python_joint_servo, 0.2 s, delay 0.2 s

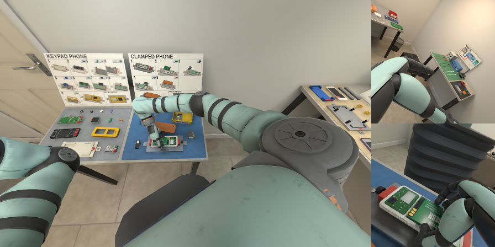R joints 64 19 -75 55 151 -130 -52, 379 -100 882, -22 -35 -91, -89 45 5, 26, tips 15 14 91, 14 66 91, 5 38 52. L joints 67 -2 38 132 72 100 -132, 354 491 1366, 74 66 -17, 68 -70 21, 81, tips 13 10 103, 18 -89 104, 3 -89 105. Torso joints 339. Base. Head -31 53. Camera 76 -37 1459, 48 -31 -82, -51 -86 2
right.servo_j([1.123, 0.333, -1.304, 0.958, 2.628, -2.260, -0.900])
right.gripper.move(0.026)
right.move_thumb(0.015, 0.014, 0.091)
right.move_index(0.014, 0.066, 0.091)
right.move_middle(0.005, 0.038, 0.052)
left.servo_j([1.171, -0.040, 0.664, 2.311, 1.258, 1.744, -2.298])
left.gripper.move(0.081)
left.move_thumb(0.013, 0.010, 0.103)
left.move_index(0.018, -0.089, 0.104)
left.move_middle(0.003, -0.089, 0.105)
torso.move(0.339)
base.move(0.000, 0.000, 0.000)
head.move(-0.538, 0.924)

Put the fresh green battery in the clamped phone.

right.servo_j([1.126, 0.352, -1.306, 0.994, 2.636, -2.254, -0.878])
right.gripper.move(0.011)
right.move_thumb(0.015, 0.027, 0.087)
right.move_index(0.016, 0.050, 0.086)
right.move_middle(0.005, 0.038, 0.053)
left.servo_j([1.174, -0.041, 0.665, 2.318, 1.258, 1.744, -2.306])
